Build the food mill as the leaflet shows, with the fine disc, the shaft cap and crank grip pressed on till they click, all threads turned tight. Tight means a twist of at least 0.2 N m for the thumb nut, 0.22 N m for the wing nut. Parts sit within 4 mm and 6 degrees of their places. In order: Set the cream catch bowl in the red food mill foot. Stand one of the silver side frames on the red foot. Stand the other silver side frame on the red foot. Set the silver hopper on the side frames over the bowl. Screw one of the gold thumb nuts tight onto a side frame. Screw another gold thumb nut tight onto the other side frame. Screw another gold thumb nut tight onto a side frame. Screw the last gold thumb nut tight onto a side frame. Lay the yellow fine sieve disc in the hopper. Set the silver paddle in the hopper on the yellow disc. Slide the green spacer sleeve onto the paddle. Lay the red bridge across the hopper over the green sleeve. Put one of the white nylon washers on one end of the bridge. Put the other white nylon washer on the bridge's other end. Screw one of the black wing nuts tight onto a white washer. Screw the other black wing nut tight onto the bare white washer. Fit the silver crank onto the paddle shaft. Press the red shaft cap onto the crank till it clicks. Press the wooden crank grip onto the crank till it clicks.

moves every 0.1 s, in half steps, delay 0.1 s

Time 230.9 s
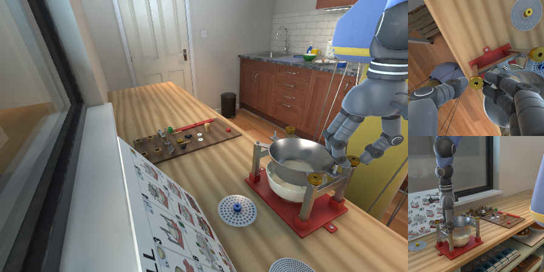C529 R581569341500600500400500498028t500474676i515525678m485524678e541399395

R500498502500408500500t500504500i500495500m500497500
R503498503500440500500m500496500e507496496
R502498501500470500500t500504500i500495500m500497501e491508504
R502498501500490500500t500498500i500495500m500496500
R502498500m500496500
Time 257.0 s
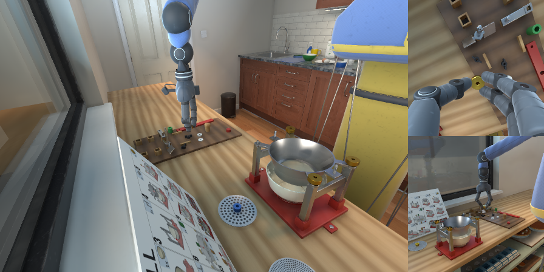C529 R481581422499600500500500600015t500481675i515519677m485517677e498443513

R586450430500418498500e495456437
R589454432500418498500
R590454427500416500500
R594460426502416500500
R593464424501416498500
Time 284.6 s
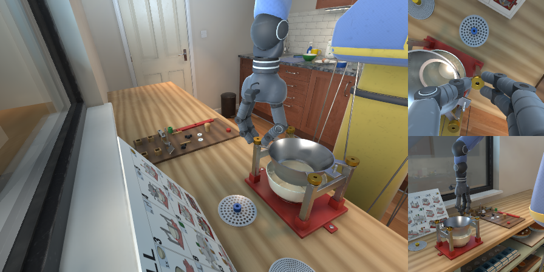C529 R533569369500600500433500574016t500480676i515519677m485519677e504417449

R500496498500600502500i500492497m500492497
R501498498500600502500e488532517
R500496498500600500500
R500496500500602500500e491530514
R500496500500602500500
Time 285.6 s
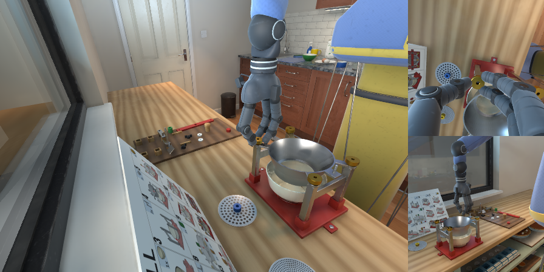C529 R532569369500600500589500545015t500481676i515519678m485518677e499433457

R503496497500488500500t500498500i500502500m500502500e501490498
R505496497500444500500t500497500i500503500m500503500
R505498497500418500500t500497500i500504499m500504500
R504498499500412502500t500497500
R504498499500412500500t500497500m500501500e506476490
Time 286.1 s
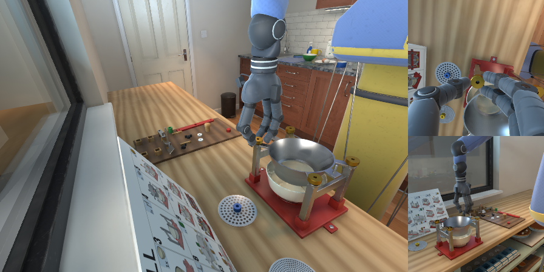C529 R532569369501600500580499560022t500477676i515523678m485522677e499431456

R504496499500412500500i500501500m500501500
R506498499500414500500t500498500m500501501
R506498499500414500500m500502501e506478490
R504498501500414500500
R506496501500412500500i500501501
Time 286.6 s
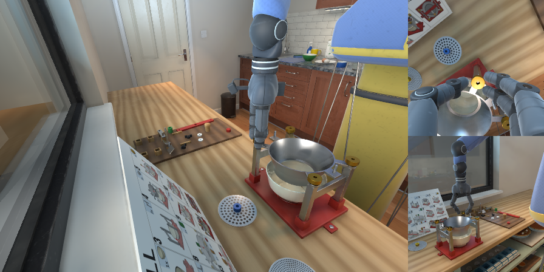C529 R533569369500600500514500599028t500474676i515524677m485524678e501425452

R506500501500430500500
R504502499500460500500
R502506500t500504500i500495500m500495500
R502504500
R504500499500502500500t500504500i500494500m500495500
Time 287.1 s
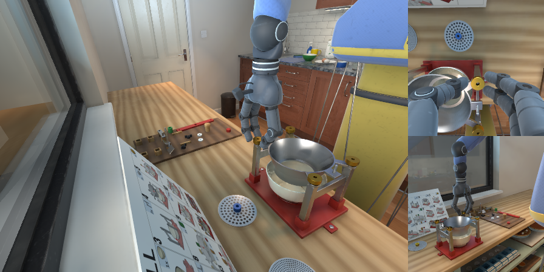C529 R533570369500600500465500594027t500475676i515524678m485524678e503422450

R504498499t500504500i500495500m500495500
Rt500501500i500499500m500499500
Rt500503498i500497498m500497498
Rt500507497i500494497m500494497
R504498499500502500500t500514494i500488495m500488495e500498500
R504496499500506500500t500522490i500481493m500482493
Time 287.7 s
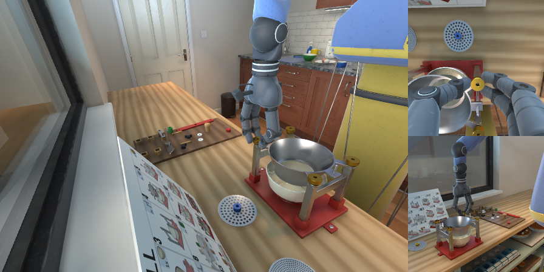C529 R533571369500600500466500594017t500480675i515519678m485519677e503422450

R502496500500518502500t500523489i500480492m500481493
R502496500500534502500t500524489i500480492
R501496498500544500500
R501496498500544500500
R502496500498542500500
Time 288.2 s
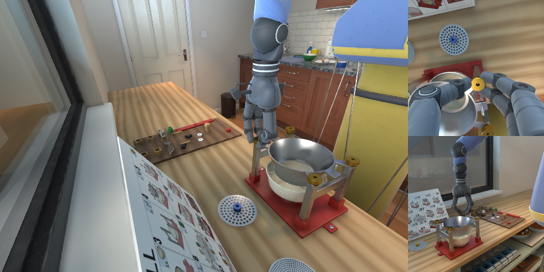C529 R533571369500600501487499599013t500482675i515518677m485517677e502424451

R502496500498538500500
R502496500500536500500e497510505
R502496500500534500500
R502496500500530500500
R502496500500520500500
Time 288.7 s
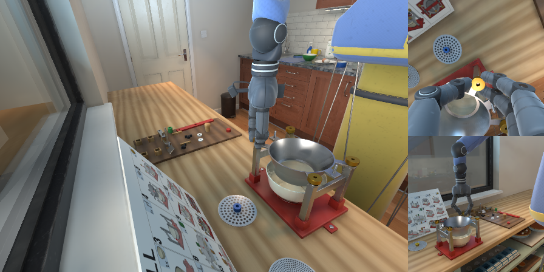C529 R533571369500600500520500598013t500482675i515518677m485517677e501426452

R502496500500514502500
R504496499500512502500
R504496499500510500500
R504496499500510500500
R504496499500514500500m500480492
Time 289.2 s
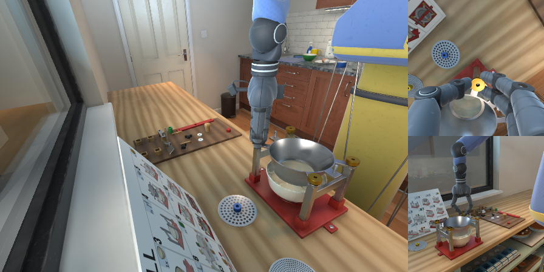C529 R532571369500600501533499594013t500482675i515517677m485518677e501427453

R504496499500522500500
R504496499500528500500
R504496499498530500500i500484493m500479491
R505496497499524502500
Re501502496
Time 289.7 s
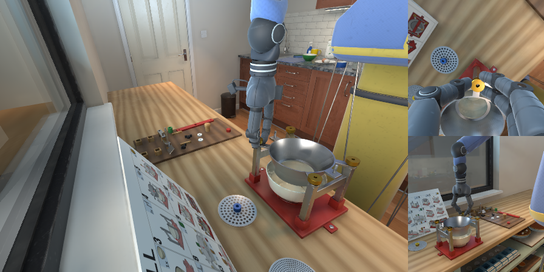C529 R532571369500600500550499586013t500482675i515515677m485519678e500430455

R505496497500504500500
hold
hold
Rt500512495i500493497m500488496
R507494496t500499500i500499500m500499500
R507492496t500499500i500501500m500501500
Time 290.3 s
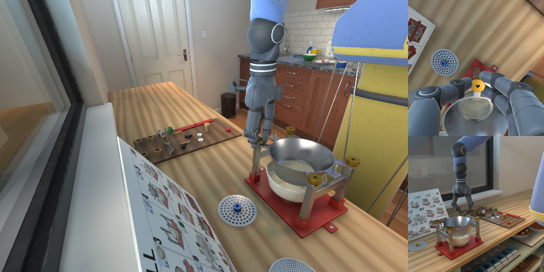C529 R532571369500600500555500584013t500482675i515515677m485520678e500429455

R507488496t500498500i500503500m500502500
R505472497t500497500i500503500m500503500
R505454495t500494500i500507499m500505499
R497448478t500494501i500507500m500504500
R488456458
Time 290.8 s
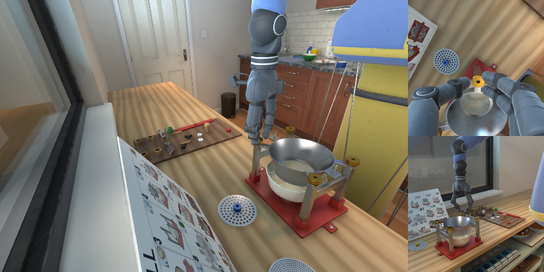C529 R532565368500600500555500583023t500477676i515520677m485524678e500426456

R479480421i500503501e517492441
R478506392
R484532380
R492548379
R501560383
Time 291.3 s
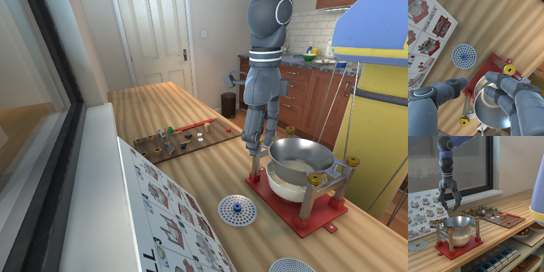C529 R527563348501600501555499583031t500473676i515527678m485526678e505426439

R508566387e540562390
R516570393e545560395
R524574394
R531578396
R536578401
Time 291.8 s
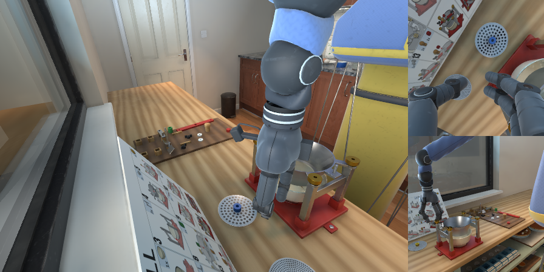C529 R528581319501600501555498583031t500473676i515527678m485526678e516441411

R540576410
R541570422
R534556445
R523540466
R513522485
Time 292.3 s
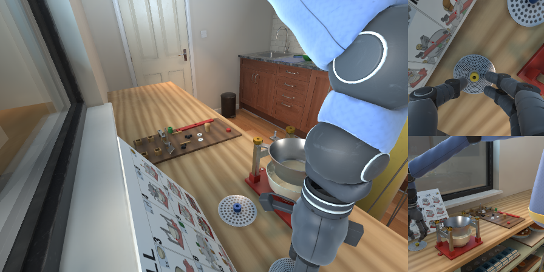C529 R537599297501600501555499583031t500473676i515526678m485526678e531459390

hold
hold
hold
hold
hold
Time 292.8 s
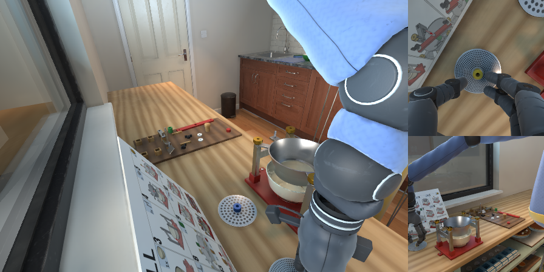C529 R538602295500600500555500583031t500473676i515526678m485526678e533461388

R502498501
R500498502
hold
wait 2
R495504505
R488510511
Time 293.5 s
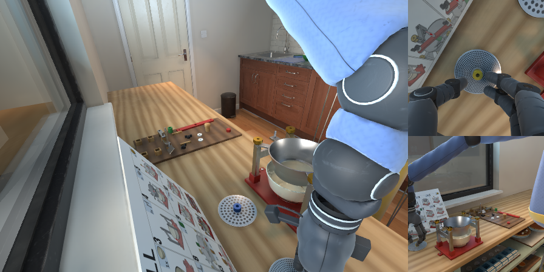C529 R538603295500600500555500583031t500473676i515526678m485526678e532461389

R490518509
R497522503t500504500i500496500m500496500
R504516501i500495500m500495500
R504506501t500504500i500495500m500495500
Rt500504500i500495500m500495500
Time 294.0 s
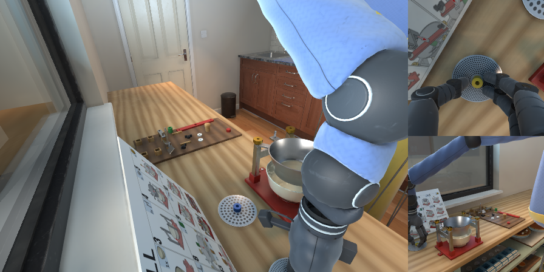C529 R536607297500600500555500584024t500476676i515523678m485523678e532464389

R502500500t500504500i500495500m500495500
Rt500504500i500495500m500495500
Rt500504500i500495500m500495500
Rt500504500i500495500m500495500
Rt500504500i500495500m500495500
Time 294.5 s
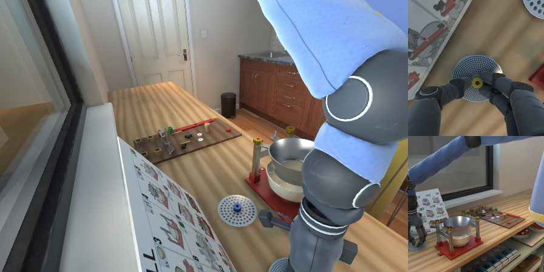C529 R536607297500600500555500583012t500481676i515517678m485516678e532464389

Rt500499500i500500499m500495500
Rt500506498i500495498m500495498
R502498500t500514494i500489495m500491495
R502478500t500520491i500485494m500487493
R502450501m500487494e496464501
R503412505
R504388509m500487495
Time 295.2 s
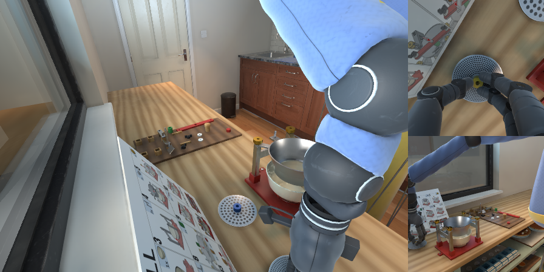C529 R536603296500600500555500583007t500484676i515514677m485513677e531461390

R506372517
R510368526
R516372539
R521378553e475414549
R528392574502500500500
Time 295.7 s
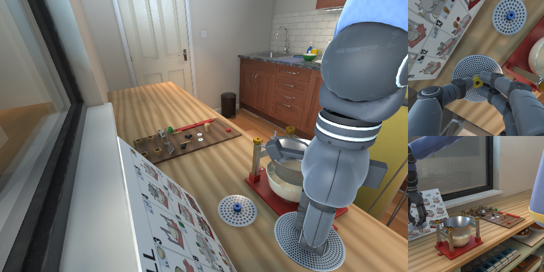C529 R538572302500600499555501583007t500484676i515514677m485513677e524439399

R534410591
R540440608
R543468619
R546498625e462492575
R545522621
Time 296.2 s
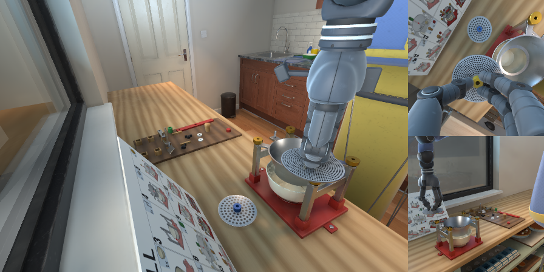C529 R546552326499600499555501583007t500484676i515514677m485513677e514423420

R542542609
R537552594
R526550566
R517540537
R510522516
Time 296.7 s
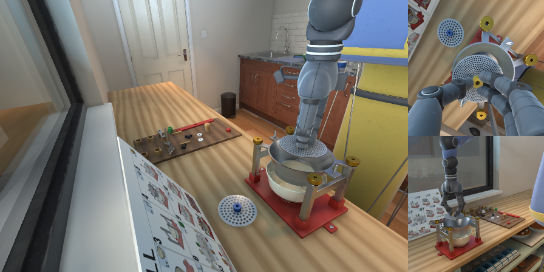C529 R555563352499600499555501583007t500484676i515514677m485513677e506428434

hold
hold
hold
R504514499500500502500
R506532499e503522485
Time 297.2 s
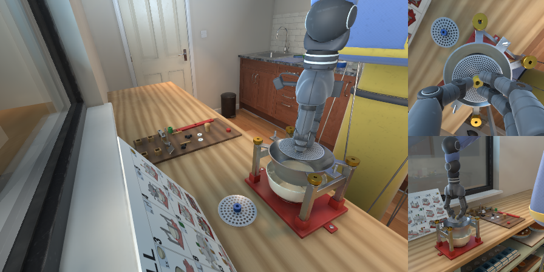C529 R556566354500600500555500583007t500484676i515514677m485513677e506430434

R508550498500500502500e504532481
R506556499
R504550501500500502500
R502534500
R502516500
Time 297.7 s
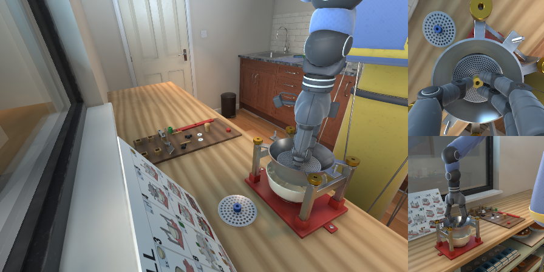C529 R557578354499600501555500584007t500484676i515514677m485513677e507438430

hold
hold
hold
hold
R504500499
R504502499
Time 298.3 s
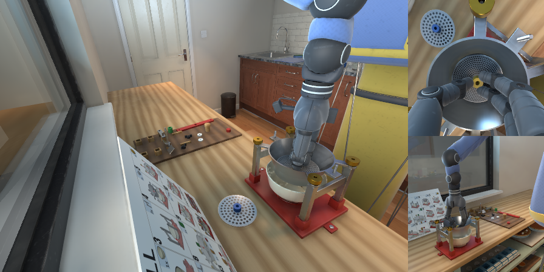C529 R556580354498600501555501583007t500484676i515514677m485513677e507440429

R504504499
R504504499
R504504499
R502502500
R502502500
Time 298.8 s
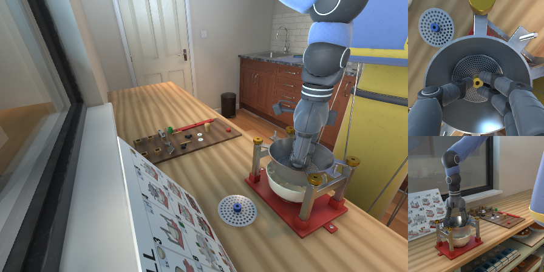C529 R557582354498600501555500583007t500484676i515514677m485513677e507441429

R502502500
R504502499
R504502499
hold
hold
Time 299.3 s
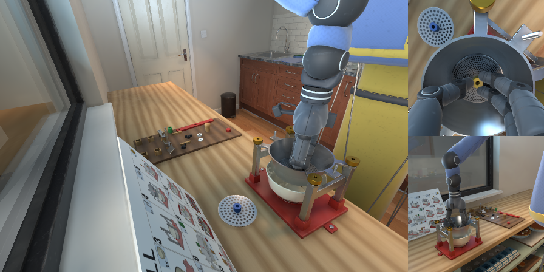C529 R557583354498600501555500583007t500484676i515514677m485513677e507442429

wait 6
R502496500t500510496i500492497m500493497
Rt500501500i500499500m500499500
R502494500t500499500i500501500m500501500
R504494499t500498500i500502500m500502500
R504494499t500497499i500504499m500503499
R504492499t500493500i500507500m500509500
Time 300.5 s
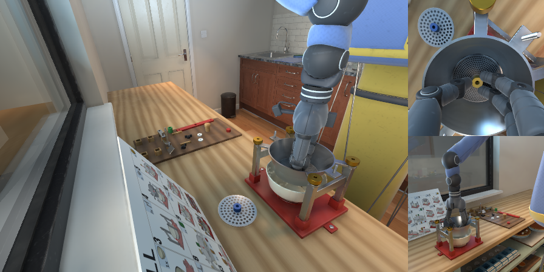C529 R557583354498600501555500583012t500481676i515517678m485515678e506442429

R502472500t500493500i500507500
R502450500t500496501
R502426500t500497500i500504500m500504500
R502416501
R497422503m500502500e501446520
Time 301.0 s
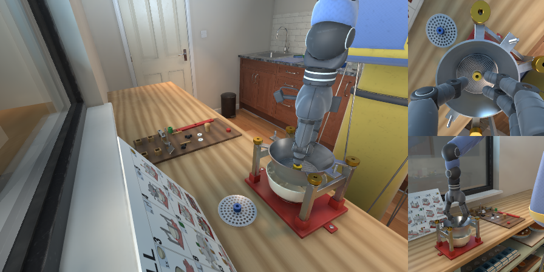C529 R556571354498600500555501583028t500474676i515525678m485524678e506436431

R487442507
R458462520500496500500
R427478538500492500500
R404492556502482500500e474488590
R393498567502472500500e478486596
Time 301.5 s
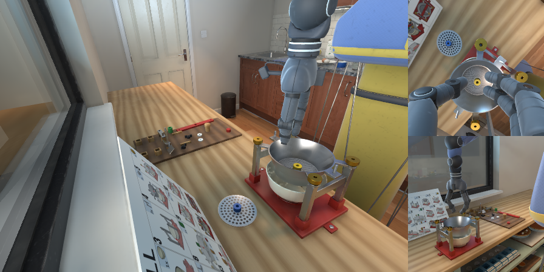C529 R545560360498600500552501586030t500473676i515526678m485525678e504426442

R392502573500466500500e479488604
R394506574500462500500e482494605
R397508576500460500500e488498595
R397510576502460500500
R396514580502460500500
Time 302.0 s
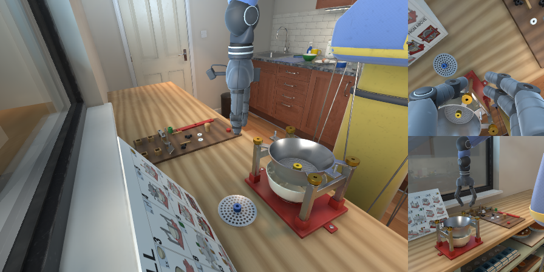C529 R517562380499600500521500598030t500473676i515526678m485525678e499422468

R398516580500460500500e492524594
R398518580500460502500e492538596
R400520581500460502500e496538587
R402522579500458500500e498548585
R401520577500460500500e501538572
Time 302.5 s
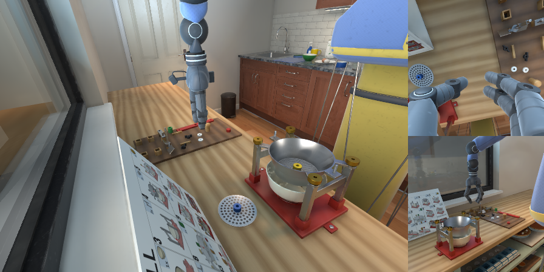C529 R489568401500600500485500599030t500473676i515526678m485525678e498428493

R400528579500462502500e502532561
R401530575500466502500e502542553
R407534567500474502500e501546541
R418536561500484502500
R440532541
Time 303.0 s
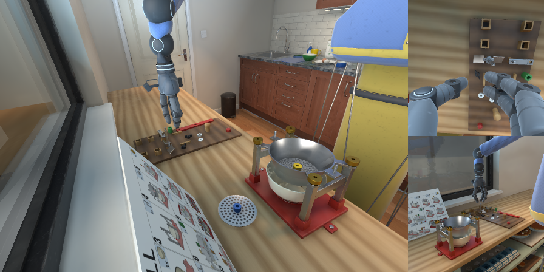C529 R464576421501600500457501590030t500473676i515526678m485525678e498438509

R465528525
R488516509
hold
hold
hold
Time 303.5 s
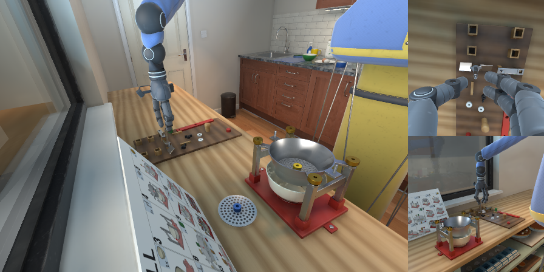C529 R456582426500600500456500590030t500473676i515526678m485526678e498441510

hold
hold
hold
R503496497
hold
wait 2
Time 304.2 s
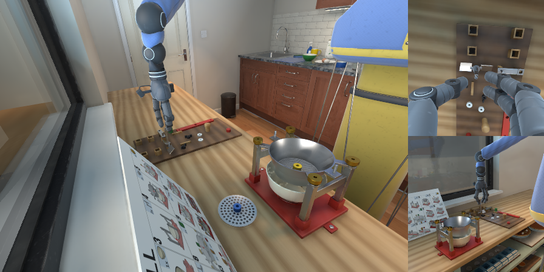C529 R456581426500600500456500590030t500473676i515526678m485526678e498441510

R504514499
R504530499
R504544499
R504548499
R504544499
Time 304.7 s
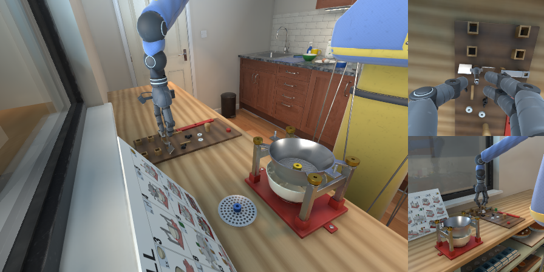C529 R456589426500600500456500590030t500473676i515526678m485526678e497444509

R504534501t500503500i500496500m500497500
R502516501t500504500m500496500
R504506499i500496500m500496500
R504498499t500504500i500496500m500496500
Rt500504500i500496500m500496500
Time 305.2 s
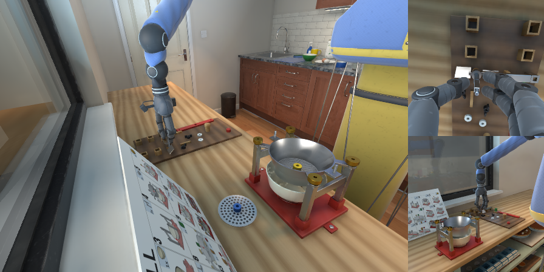C529 R457595426500600500456500590022t500477676i515522678m485522678e497449507

Rt500504500i500496500m500496500
Rt500504500i500496500m500496500
Rt500504500i500496500m500496500
Rt500504500i500496500m500496500
Rt500504500i500496500m500496500
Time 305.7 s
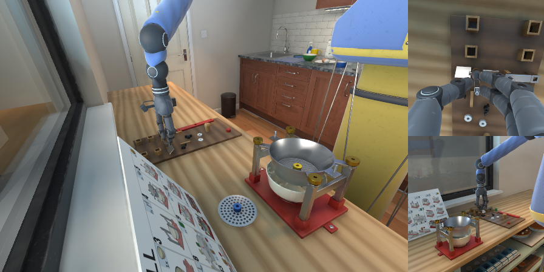C529 R457595426500600500456500590010t500483676i515516678m485516678e497449507

Rt500504500i500496500m500496500
Rt500504500i500495500m500496500
Rt500499500i500501500m500496500
Ri500501500m500495500
Rt500502500i500497499m500499500
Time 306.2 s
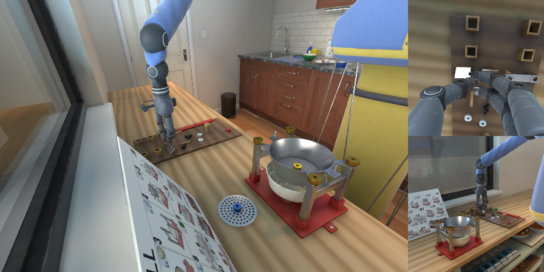C529 R457595426500600500456500590004t500486677i515514678m485510678e497449507

Rt500506498i500494498m500498499
Rt500510496i500491497m500496497
R504494499t500510496i500491497
R502478500t500508497
R504458499i500490496
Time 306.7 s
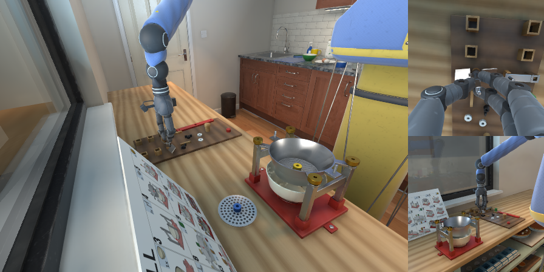C529 R457595426500600500456500590000t500489676i515513678m485505675e497449507

R509440496i500489496m500499500
R518432490e502464501
R543430471e501468498
R571434454e500472492
R594442445500498498500e499476480
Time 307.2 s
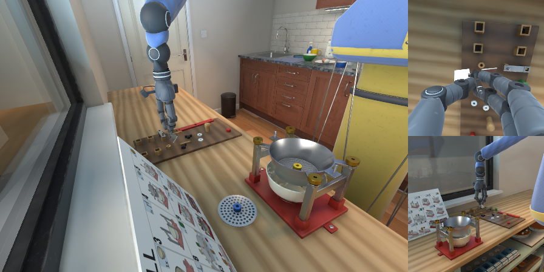C529 R462580422499600500456500590000t500489676i515513679m485505675e498441510

R601442439
R605444440
R607444440
R607446442501498498500
R607446442e498476447
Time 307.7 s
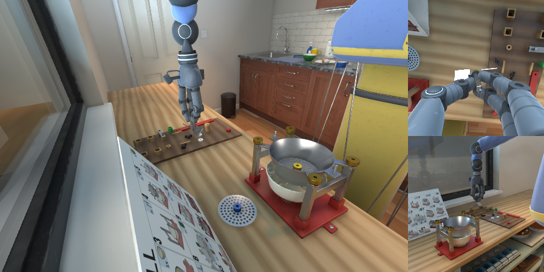C529 R488566407500600499455501589000t500489676i515513679m485505675e498434504

R607448440e499472443
R606450438500498500500e499476443
R608454437e499478436
R608458437500498498500e502480430
R608462437e505482419
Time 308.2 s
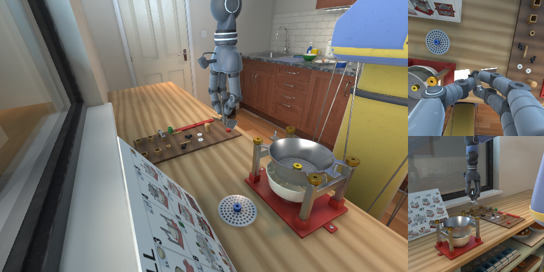C529 R515554391499600500453500589000t500489676i515513679m485505675e498427489

R610468435500498498500e506486414
R611474432e509490407
R611484432e512496403
R611496430500498498500
R609506431
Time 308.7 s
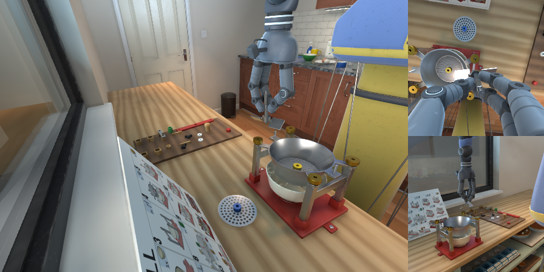C529 R543548373500600500453500588000t500489676i515513679m485505675e500422465

R600522435
R583534443
R557538462
R530534480e508524465
R513520493e503512487
